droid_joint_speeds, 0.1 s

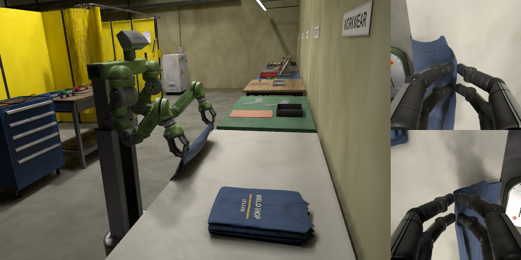R joints 23 -42 86 90 127 150 -79, 430 -306 942, 38 0 -93, -93 2 -38, 0, tips 18 -8 147, 18 7 146, -18 8 147, -18 -7 148. L joints 20 -40 86 89 126 150 -78, 439 292 942, 37 0 -93, 93 -2 37, 0, tips 18 6 146, 18 -10 146, -18 -10 146, -18 6 147. Torso joints 621. Base. Camera 873 -1580 1448, -27 92 -28, 96 27 -5

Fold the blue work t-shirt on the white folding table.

[-0.01, 0.04, -0.01, -0.03, 0.00, -0.01, 0.01, 1.00, 0.000, 0.000, 0.000, 0.000, 0.000, 0.000, 0.000, 0.000, 0.000, 0.000, 0.000, 0.000, -0.01, 0.04, -0.01, -0.03, 0.00, -0.01, 0.01, 1.00, 0.000, 0.000, 0.000, 0.000, 0.000, 0.000, 0.000, 0.000, 0.000, 0.000, 0.000, 0.000, 0.000, -0.005, 0.000, 0.00]
